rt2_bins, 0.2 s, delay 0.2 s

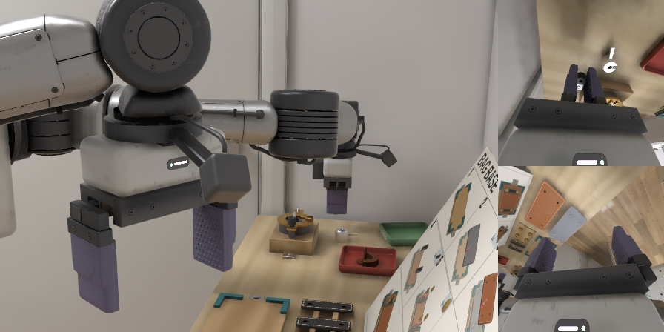R 582 39 268, 0 0 -100, 0 -100 0, 94. L 156 766 55, 0 1 -100, 65 -76 0, 14. Base. Camera 979 -241 473, -71 66 -25, 68 73 0

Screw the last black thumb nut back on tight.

0 128 128 128 128 128 128 0 120 112 141 128 129 155 255 128 128 128
